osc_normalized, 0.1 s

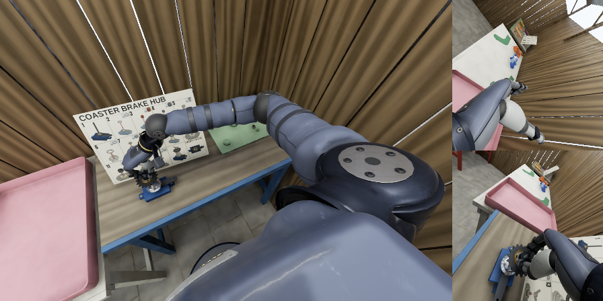R 499 24 985, 1 3 -100, 31 95 3, 14, tips 23 32 124, 18 64 126, 3 57 124, -10 42 57, -22 41 51. L 477 443 1339, 100 1 7, -2 -92 40, 96, tips 15 12 123, 21 -106 124, 4 -106 125, -13 -107 122, -28 -104 102. Base. Head -36 55. Camera 109 -43 1518, 47 -34 -82, -59 -80 0

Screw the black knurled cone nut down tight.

[0.000, -0.001, -0.004, 0.002, 0.001, 0.133, 0.76, -0.002, -0.049, 0.006, -0.007, 0.035, 0.003, -0.006, 0.023, 0.003, 0.001, -0.005, 0.006, -0.002, -0.007, 0.007, 0.000, 0.000, 0.000, 0.000, 0.000, 0.000, -1.00, 0.000, 0.000, 0.000, 0.000, 0.000, 0.000, 0.000, 0.000, 0.000, 0.000, 0.000, 0.000, 0.000, 0.000, 0.000, 0.000, 0.000, 0.000, 0.000, 0.000]
